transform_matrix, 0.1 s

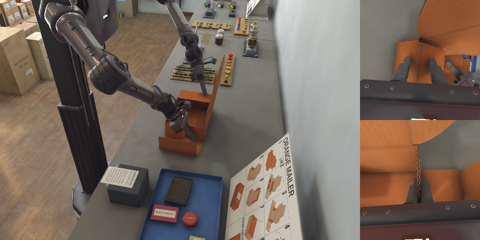R 518 -130 30, 66 -1 -75, 1 -100 1, 4. L 524 121 91, 41 -60 -68, 1 -75 67, 37. Base. Camera 656 -1054 851, -17 77 -62, 98 22 1
right matrix: 0.750 0.006 0.662 0.518 0.012 -1.000 -0.005 -0.130 0.662 0.012 -0.750 0.030; gripper: 0.004
left matrix: 0.910 0.010 0.414 0.524 0.283 -0.745 -0.604 0.121 0.302 0.667 -0.681 0.091; gripper: 0.037
base: 0.000 0.000 0.000

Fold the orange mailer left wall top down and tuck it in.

right matrix: 0.740 0.022 0.672 0.516 0.019 -1.000 0.012 -0.125 0.672 0.004 -0.741 0.022; gripper: 0.005
left matrix: 0.912 0.008 0.411 0.523 0.217 -0.858 -0.465 0.116 0.349 0.513 -0.784 0.079; gripper: 0.032
